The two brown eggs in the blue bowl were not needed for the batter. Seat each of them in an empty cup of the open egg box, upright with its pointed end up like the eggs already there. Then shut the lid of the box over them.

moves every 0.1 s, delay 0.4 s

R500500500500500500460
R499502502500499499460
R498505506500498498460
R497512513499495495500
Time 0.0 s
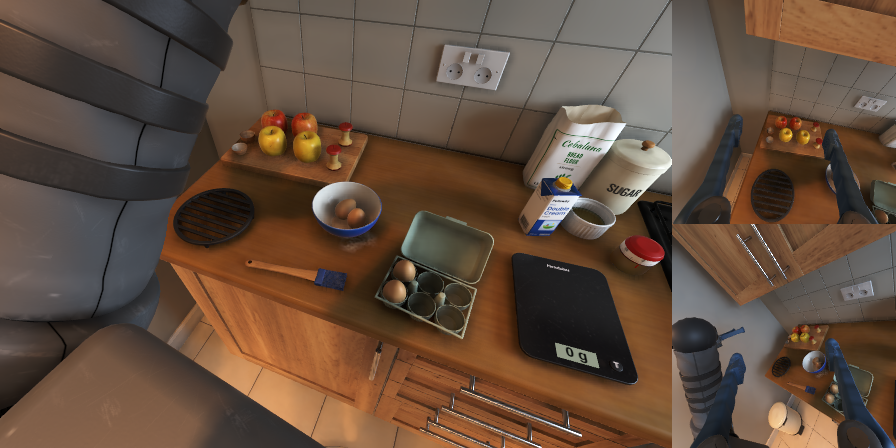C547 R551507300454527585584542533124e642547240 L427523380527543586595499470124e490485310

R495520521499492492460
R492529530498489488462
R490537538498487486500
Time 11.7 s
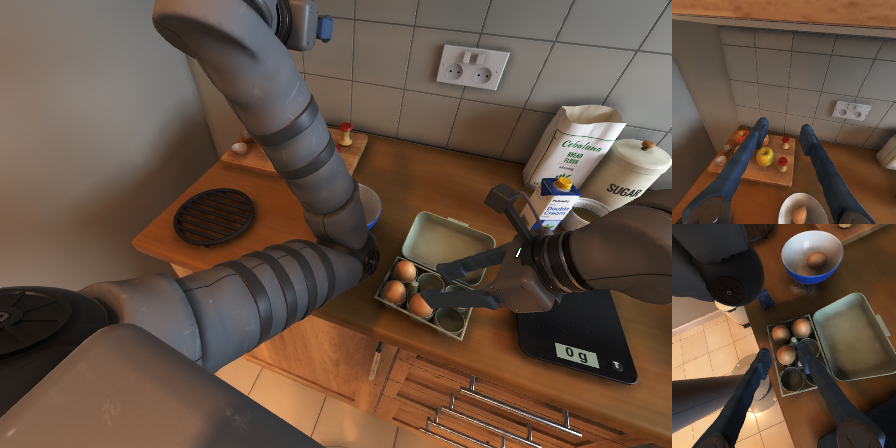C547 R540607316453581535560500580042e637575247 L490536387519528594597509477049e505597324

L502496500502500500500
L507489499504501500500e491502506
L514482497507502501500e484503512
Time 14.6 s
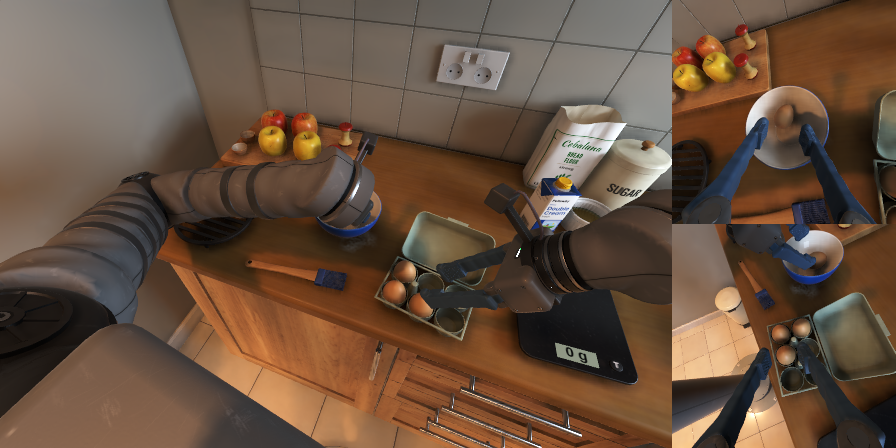C547 R540607316453581535560500580042e637575247 L506612367509574566579535450049e424589345

L501514513498502499500
L502524521497502498500
L503530526497502498500e494541474
L503530525498502499500e499543473
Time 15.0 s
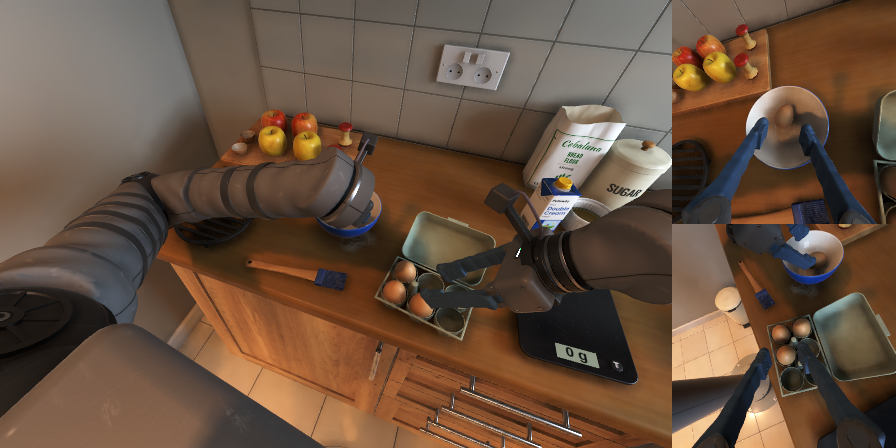C547 R540607316453581535560500580042e637575247 L506612367509574566579535450049e424590345

L502526521e503538475
L501517515e504528481
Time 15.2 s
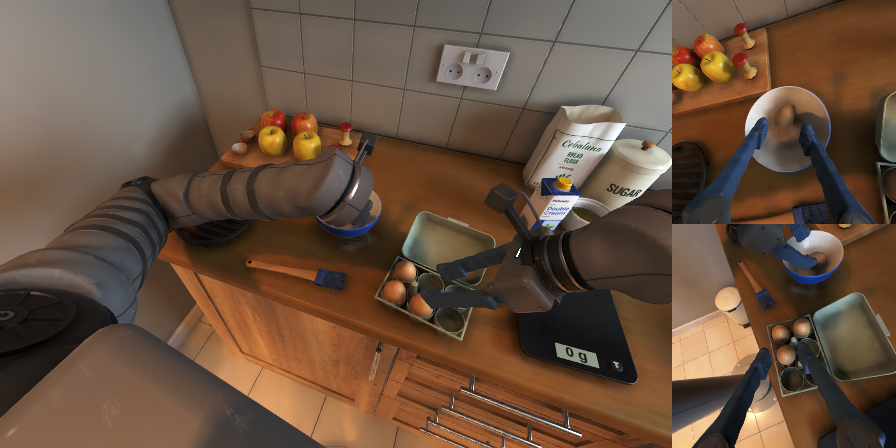C547 R540607316453581535560500580042e637575247 L507614369509575565579535449049e424592344

L501511509e503518487
hold
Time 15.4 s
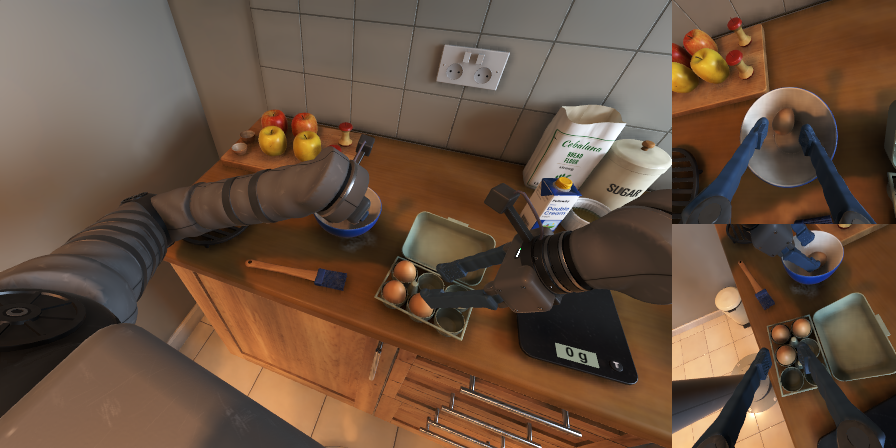C547 R540607316453581535560500580042e637575247 L507618373511576564578533447049e422599340

hold
L500501501500500500500
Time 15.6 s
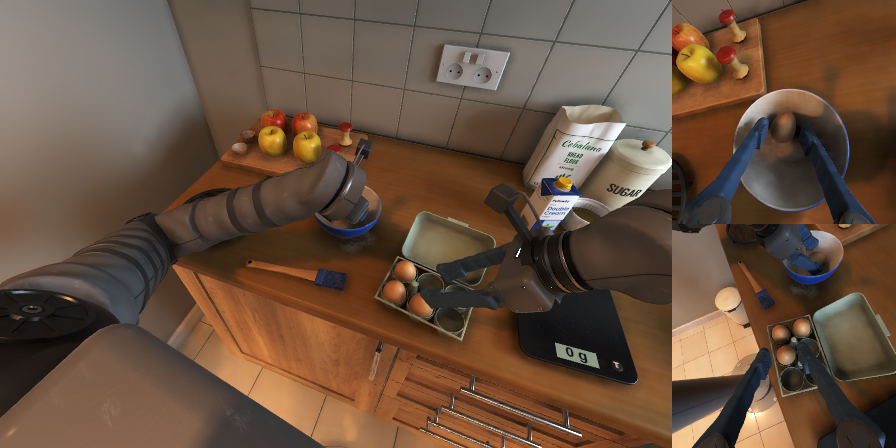C547 R540607316453581535560500580042e637575247 L508623377512577562578532446049e423606336

hold
hold
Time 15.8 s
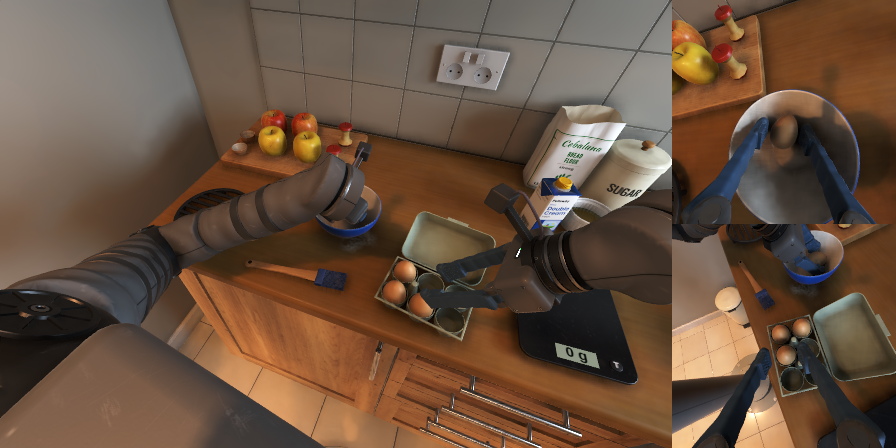C547 R540607316453581535560500580042e637575247 L508625379512577563578532446049e424609333

hold
L500501500500500500487
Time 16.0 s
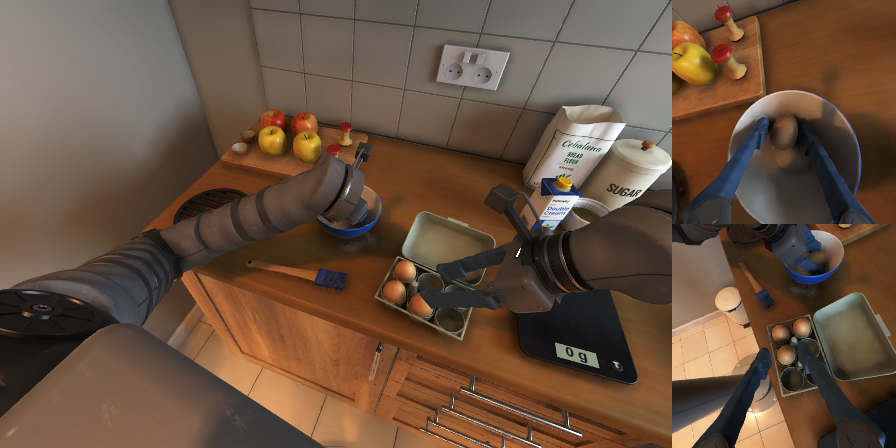C547 R540607316453581535560500580042e637575247 L508626379512577563578532446049e424610333

hold
hold
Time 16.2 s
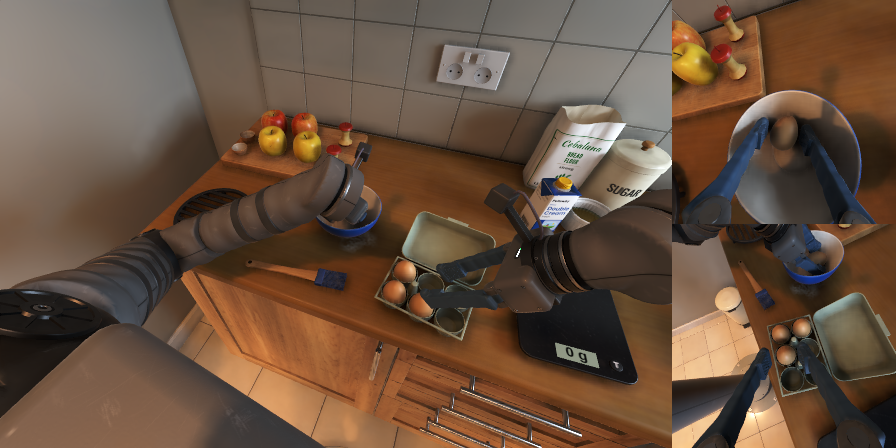C547 R540607316453581535560500580042e637575247 L508626379513577563578532446049e424610332

hold
hold
hold
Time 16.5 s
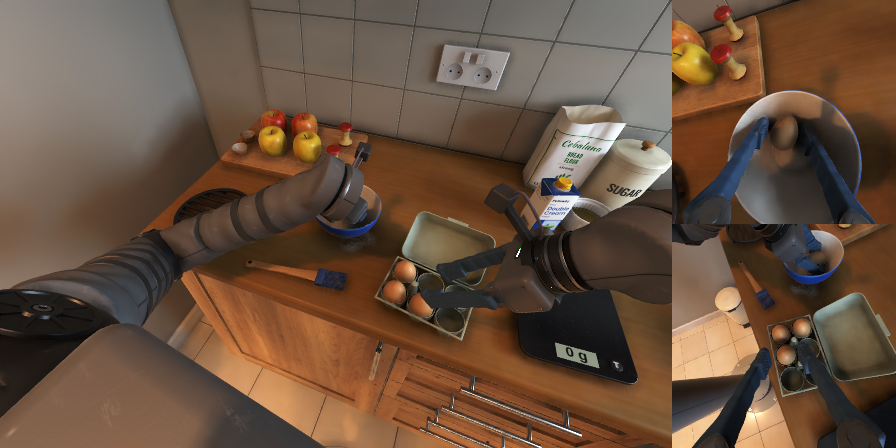C547 R540607316453581535560500580042e637575247 L508626379513577563578532445049e424610332

hold
hold
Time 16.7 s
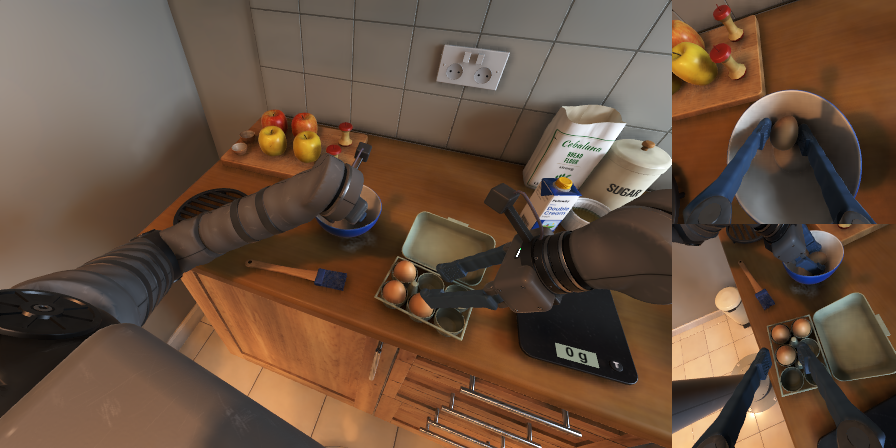C547 R540607316453581535560500580042e637575247 L508626379513577563578532445040e424610332

R502498503499500502510 L500497499
R504495507498500504500 L500493498e503501500
R507490514496501507500 L501484496e507499503
R510484521493501510500 L504475493501500499500
R513479529491502514500 L512465491501500497500
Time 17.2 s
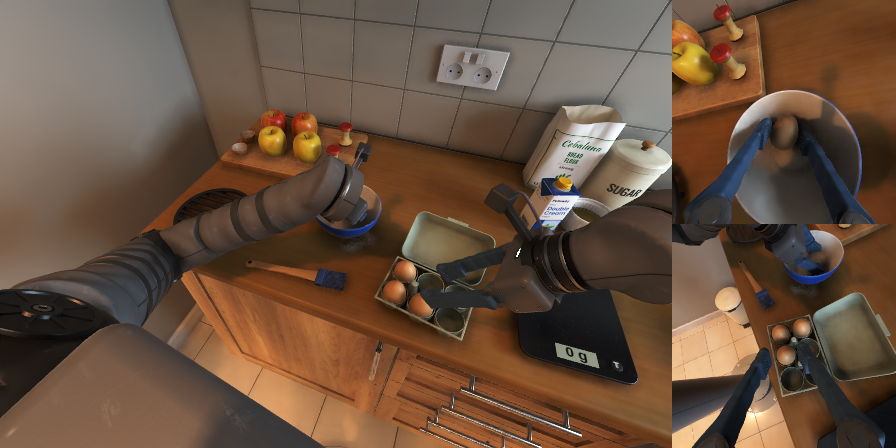C547 R540607316453581535560500580042e637575247 L508626379513577563578532445040e424610332

R516474534489502517500 L521458490502501495500
R518472537488502519500 L533455488502502492500
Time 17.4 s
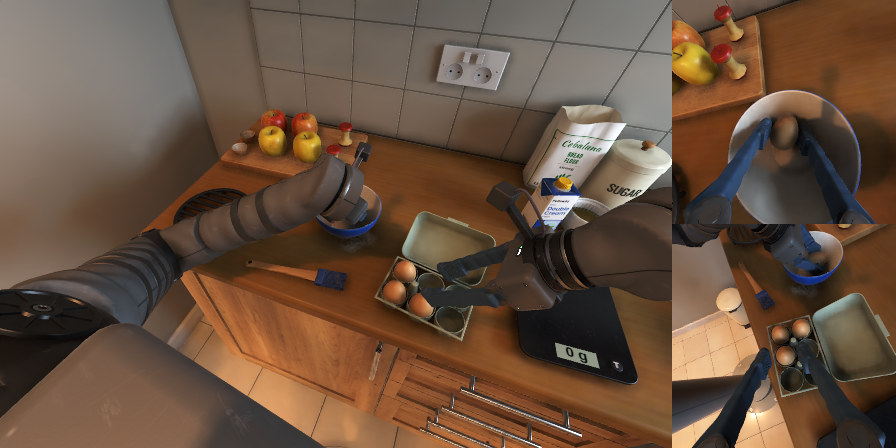C547 R541607317452581534560502580042e637575247 L508625379513577563578532446040e424610333

R519471538488502519500 L542454487503503490500
R519470539488502519500 L549456484504504487500
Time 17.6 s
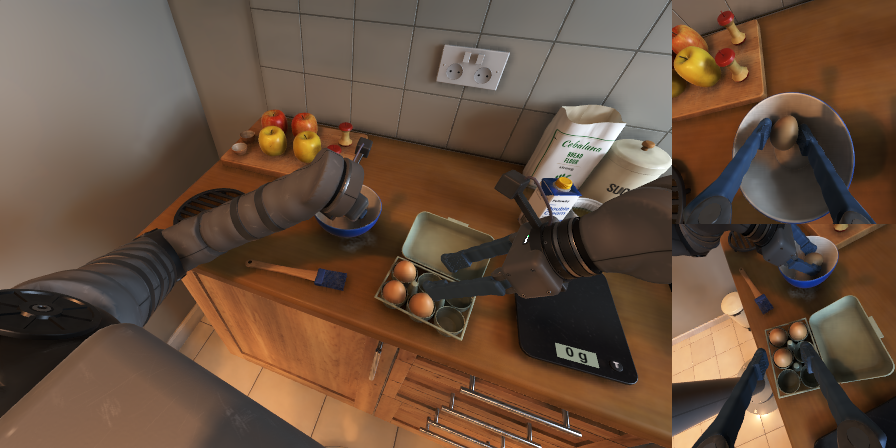C547 R542604320448579532560508579052e637575247 L508622378513577563578531446040e425610333

R519470538488502519500 L551457483505504486500
R519470538488502519500 L551458480505505485500e543495507
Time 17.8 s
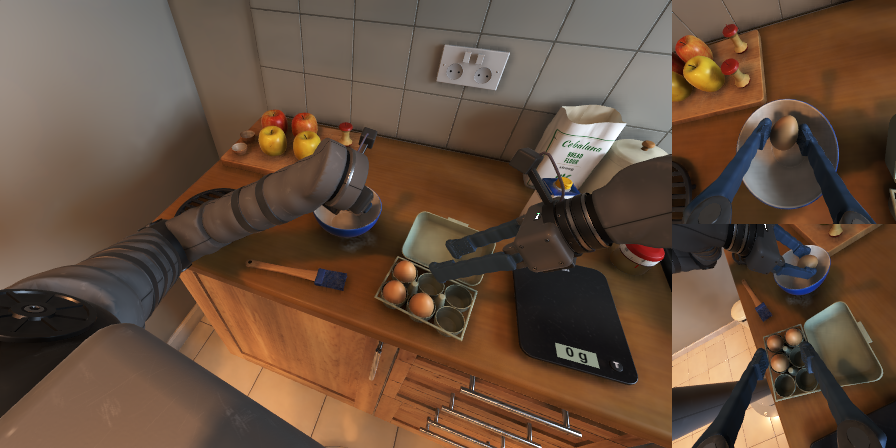C547 R545600326441576527560518578052e636576248 L511615376515576564578530446040e428606337

R519471539488503519500 L550458479505505486500
R519471539489503519500 L545459479505504486500
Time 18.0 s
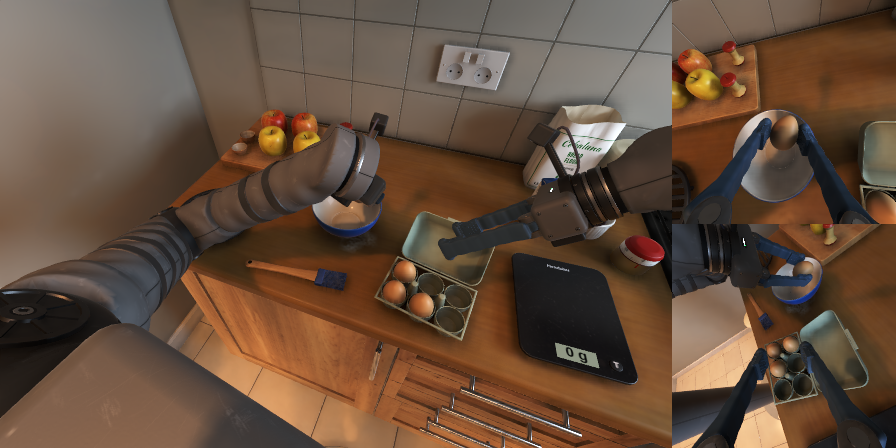C547 R548595332433571522558531575052e635576251 L518607374520574565579527445040e434603341

R518471538489503519500 L539462480505504488500
R517474535490502517500 L529470484504503490500
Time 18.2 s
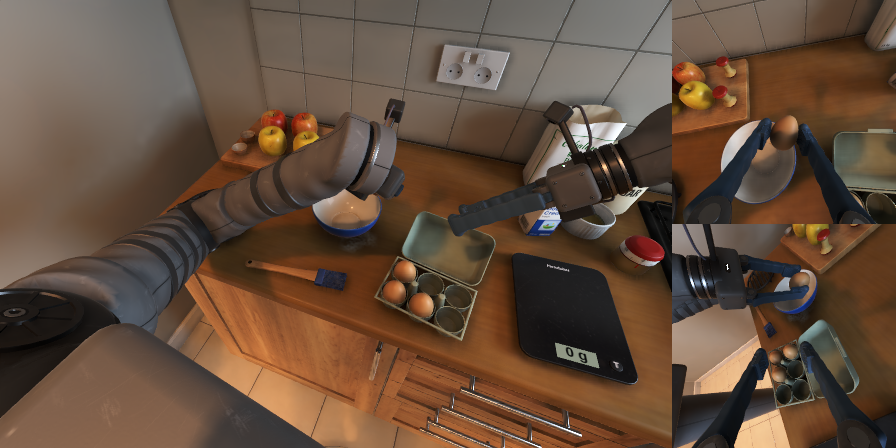C547 R551590339426564518555543572052e632575255 L526600371527570566580522444040e442602343

R514477530491502515500 L520479488502502493500
R511483523493502511500 L510488493501501496500
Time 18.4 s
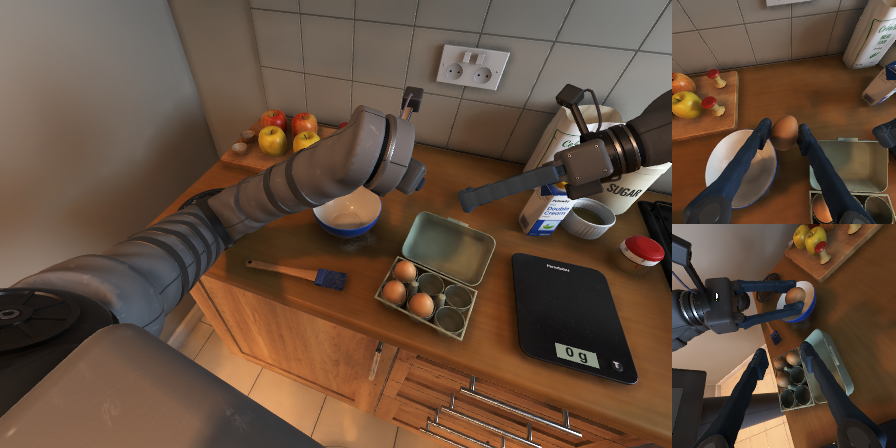C547 R555585345419557514550554568052e630574259 L535593368534566567580517442040e449600344

R507489515495502507500
R504494508 L501499499
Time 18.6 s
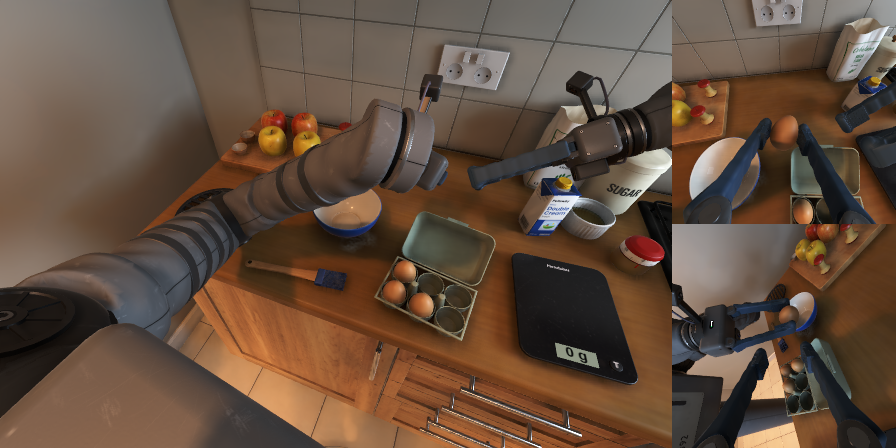C547 R558580352413548512544564563052e626572265 L542586364540561568580513441040e456599345

hold
hold
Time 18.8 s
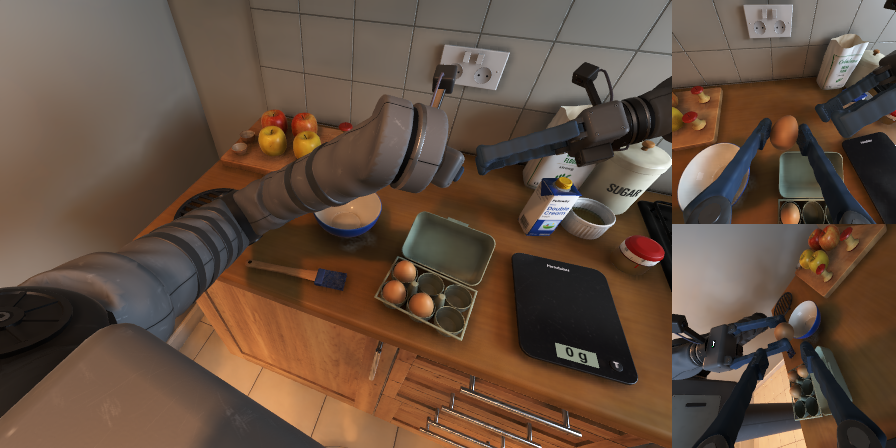C547 R561576357409540510538571559052e622570270 L546582362544558569580510440040e460598345

R500500501500500500500
hold
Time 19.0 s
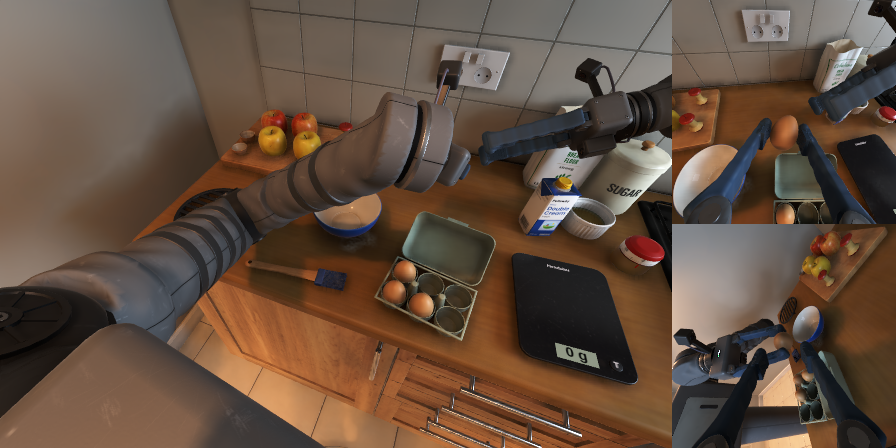C547 R562573360407535509534575556052e620569273 L547580361545557569580509440040e461597345

hold
hold
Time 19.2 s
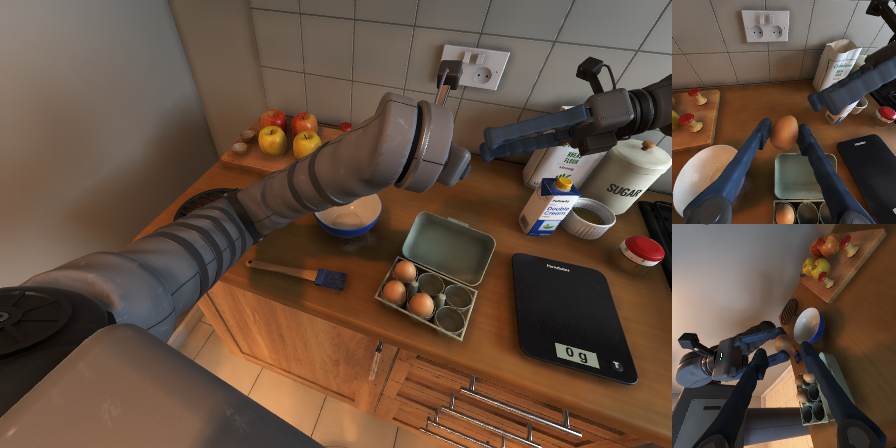C547 R563573361407535510534576555052e619568273 L547580361545557569580509440040e461598345

R494502500
R488504501
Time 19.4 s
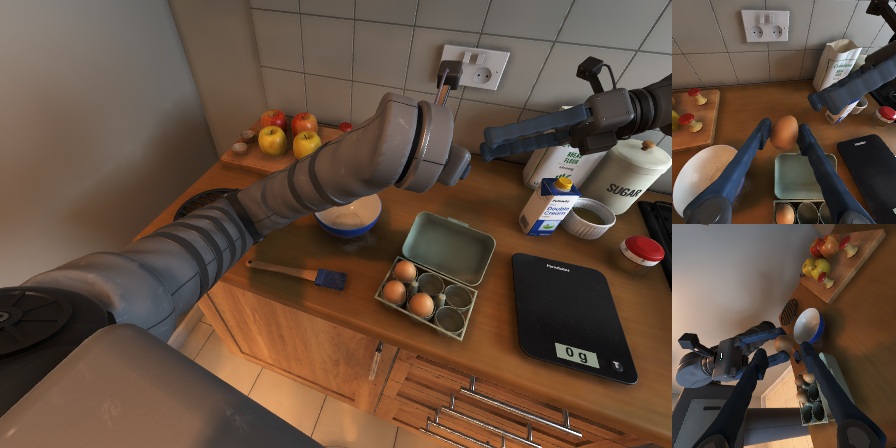C547 R563573361407535510534576555052e619568273 L547580361545557569580509440040e461598345

R476507502501501500500
R469510503501501499500
R467511503
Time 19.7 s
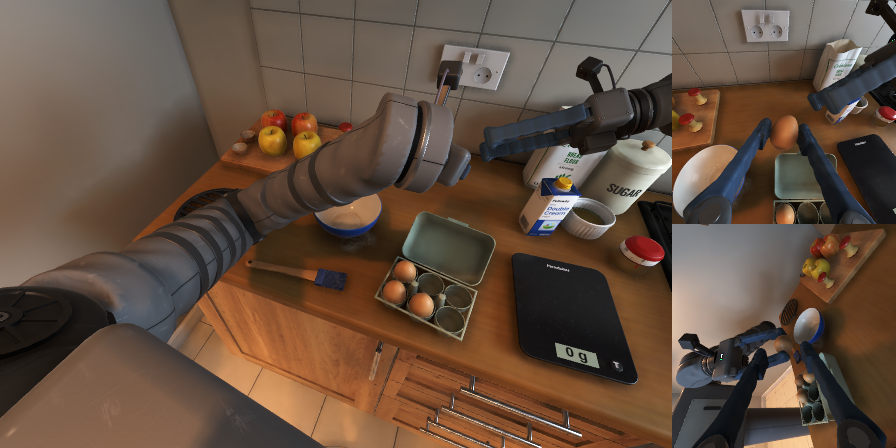C547 R563573361407535510534576555052e619568273 L547580361545557569580509440040e461598345

R472510503
R480507502
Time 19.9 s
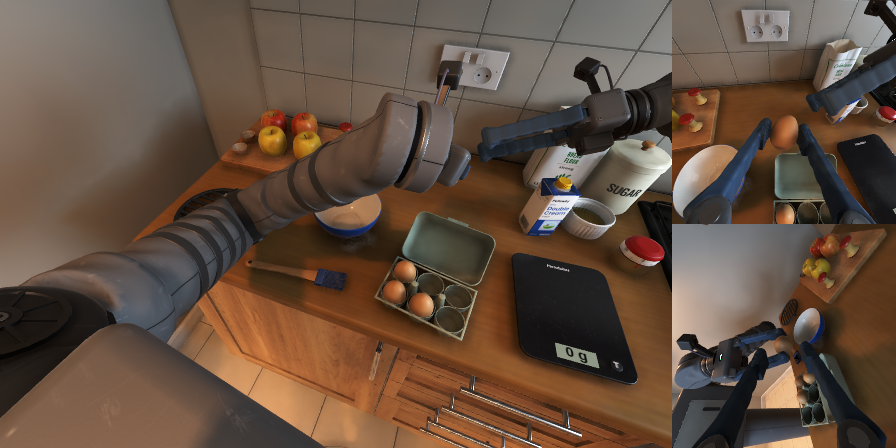C547 R561573361407535510534576555052e619569274 L547580361545557569580509440040e461598345

R488505501e495509502
R494502501
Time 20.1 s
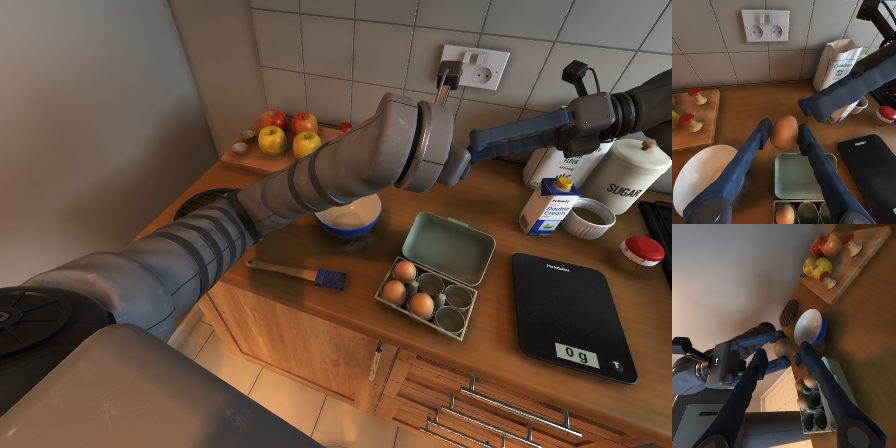C547 R556575362407535510535576556052e618571274 L547580361545557569580509440040e461598345

hold
hold
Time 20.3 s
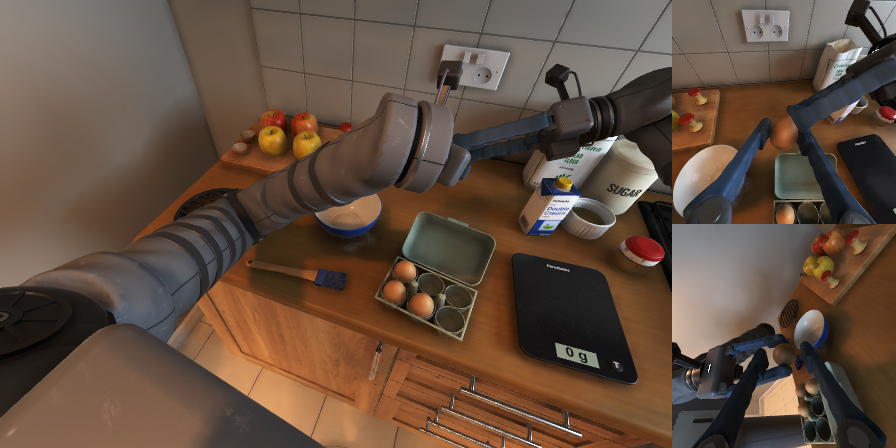C547 R551577362407536511535575556052e617573274 L547580361545557569580509440040e461598345

R500500500
hold
